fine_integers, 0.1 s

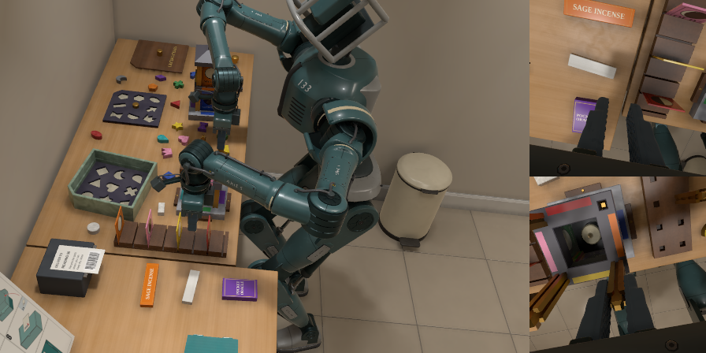R 328 52 199, 0 0 -100, -18 -98 0, 15. L 423 348 197, 0 -1 -100, -18 -98 1, 21. Base. Camera 509 1291 1223, -19 -72 -67, -98 15 12
32796,5184,19864,-31285,2813,44,1508,42317,34811,19678,31228,-2791,53,2074,0,0,0

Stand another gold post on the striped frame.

32794,5186,19861,-31286,2814,53,2608,42328,34810,19690,31228,-2792,58,2074,-16,-15,0
